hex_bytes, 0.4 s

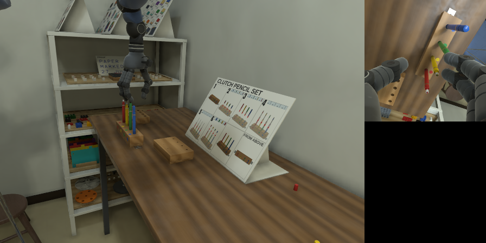R -182 229 993, -1 100 -1, -65 -1 -76, 58, tips 0 -40 177, 15 40 178, -15 40 179. Base. Camera 412, 2 32 95, 100 -5 0

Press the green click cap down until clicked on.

85980B6FE800800800D72800888802800776800800779803800800800
